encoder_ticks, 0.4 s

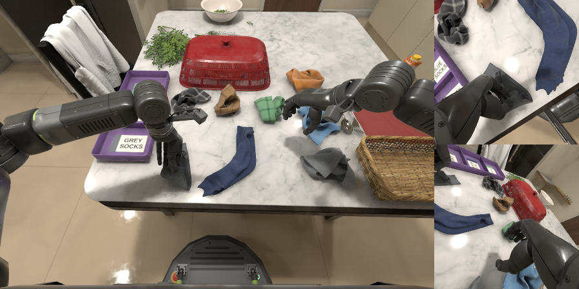R joints 73 67 -71 117 72 -57 16, 463 -232 132, 0 0 -100, 82 57 0, 57, tips 15 11 124, 21 82 125, 4 83 125, -13 83 122, -27 85 109. L joints 75 40 -82 112 77 -92 66, 354 126 58, -65 6 -76, -76 7 65, 1, tips 17 -41 123, 20 -59 126, 5 -56 125, -12 -51 122, -28 -53 110. Torso joints 245. Base. Head 0 52. Camera 107 -1 561, 55 0 -84, 0 -100 0
2879,2811,1243,3385,2870,1398,2235,57,15,11,124,21,82,125,4,83,125,-13,83,122,-27,85,109,2900,2499,1114,3317,2928,996,2797,1,17,-41,123,20,-59,126,5,-56,125,-12,-51,122,-28,-53,110,245,0,0,2048,2049,2639

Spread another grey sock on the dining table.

2879,2811,1243,3384,2870,1398,2235,56,15,11,124,21,82,125,4,83,125,-12,83,122,-28,84,109,2895,2497,1108,3338,2944,981,2774,0,19,-68,109,20,-41,118,5,-47,121,-12,-52,122,-28,-52,110,245,0,0,2048,2047,2638
